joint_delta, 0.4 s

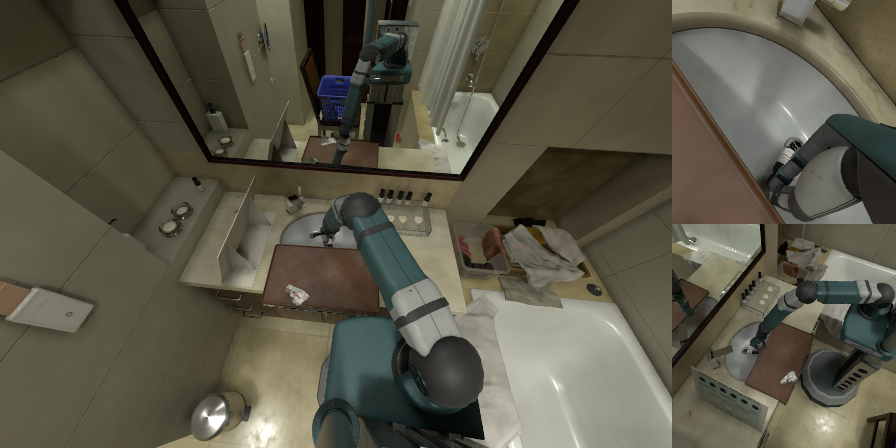R joints -30 79 73 10 12, 549 310 794, -34 -5 -94, 88 32 -34, 0, tips 13 44 123, 17 54 126, 7 44 72. Torso joints 813. Base. Head 8 55. Camera 12 183 1754, 57 8 -82, 14 -99 0

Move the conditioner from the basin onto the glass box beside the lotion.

R486478565460502500t502497501i500495498m500500500 B500500500 E500500
